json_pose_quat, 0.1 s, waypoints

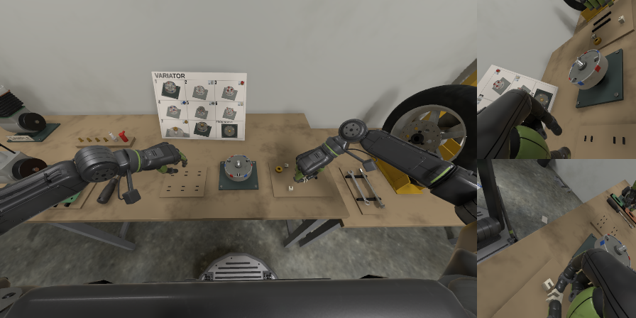R 397 -245 846, 0 0 -100, -29 96 0, 2, tips 18 34 106, 18 58 108, 6 44 65, -10 41 58, -21 41 52. L 416 196 909, 30 -8 -95, -54 80 -24, 8, tips 15 -31 124, 15 -63 125, 6 -44 74, -10 -40 66, -21 -39 60. Base. Head -1 51. Camera 97 -2 1353, 62 -1 -78, -2 -100 0
{"right": {"position": [0.397, -0.245, 0.846], "rotation": [0.001, -0.145, 0.989, 0.000], "gripper": 0.002, "thumb": [0.018, 0.034, 0.106], "index": [0.018, 0.058, 0.108], "middle": [0.006, 0.044, 0.065], "ring": [-0.010, 0.041, 0.058], "little": [-0.021, 0.041, 0.052]}, "left": {"position": [0.416, 0.196, 0.909], "rotation": [0.134, -0.301, 0.940, -0.086], "gripper": 0.008, "thumb": [0.015, -0.031, 0.124], "index": [0.015, -0.063, 0.125], "middle": [0.006, -0.044, 0.074], "ring": [-0.010, -0.040, 0.066], "little": [-0.021, -0.039, 0.060]}, "base": [0.000, 0.000, 0.000], "head": [-0.016, 0.897]}

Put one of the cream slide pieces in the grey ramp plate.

{"right": {"position": [0.395, -0.222, 0.865], "rotation": [0.001, -0.163, 0.987, 0.000], "gripper": 0.000, "thumb": [0.018, 0.040, 0.103], "index": [0.020, 0.049, 0.104], "middle": [0.006, 0.043, 0.065], "ring": [-0.010, 0.040, 0.058]}, "left": {"index": [0.015, -0.064, 0.126], "middle": [0.006, -0.044, 0.073], "little": [-0.021, -0.039, 0.059]}, "base": [0.000, 0.001, 0.000], "head": [-0.009, 0.893]}
